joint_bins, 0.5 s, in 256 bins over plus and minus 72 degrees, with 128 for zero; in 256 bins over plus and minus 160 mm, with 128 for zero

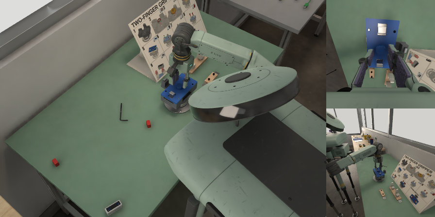R joints 97 107 -66 120 -62 101 -75, 539 -192 137, 1 0 -100, 97 26 0, 37. Torso joints 609. Base. Camera -106 454 1173, 45 -39 -80, -65 -76 0

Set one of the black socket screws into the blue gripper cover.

135 126 123 108 120 133 123 42 128 128 128 128
